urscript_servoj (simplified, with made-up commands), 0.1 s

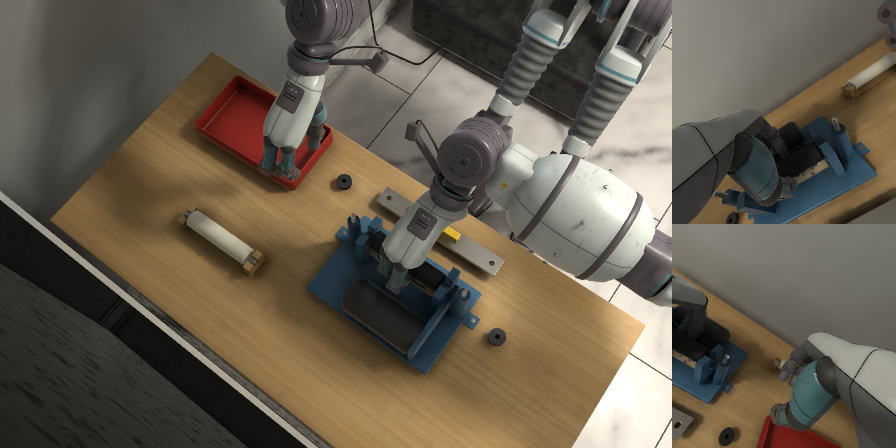R joints 144 67 -123 137 -127 66 -100, 596 -235 170, 1 0 -100, 100 -1 1, 41, tips 22 27 154, 30 89 155, 6 89 155. L joints 97 35 -82 126 37 -94 84, 622 -2 93, 0 0 -100, -100 1 0, 30, tips 21 -32 153, 30 -82 155, 6 -83 155. Torso joints 432. Base. Camera 948 181 1142, -27 -28 -92, -60 80 -7
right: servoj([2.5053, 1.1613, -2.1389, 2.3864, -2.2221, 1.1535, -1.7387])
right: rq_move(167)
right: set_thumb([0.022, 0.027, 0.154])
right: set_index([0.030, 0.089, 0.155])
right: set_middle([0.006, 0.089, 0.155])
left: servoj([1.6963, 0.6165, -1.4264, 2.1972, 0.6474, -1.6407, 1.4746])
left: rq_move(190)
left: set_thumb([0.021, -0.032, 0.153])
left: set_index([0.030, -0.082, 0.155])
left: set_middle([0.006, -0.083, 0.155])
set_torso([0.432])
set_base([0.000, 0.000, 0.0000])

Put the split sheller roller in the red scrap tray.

right: rq_move(168)
right: set_thumb([0.021, 0.027, 0.154])
right: set_index([0.030, 0.088, 0.154])
left: servoj([1.6982, 0.6163, -1.4239, 2.1981, 0.6506, -1.6431, 1.4741])
left: rq_move(228)
left: set_thumb([0.025, -0.070, 0.139])
left: set_index([0.029, -0.058, 0.147])
left: set_middle([0.006, -0.070, 0.150])
set_base([0.000, 0.000, 0.0001])
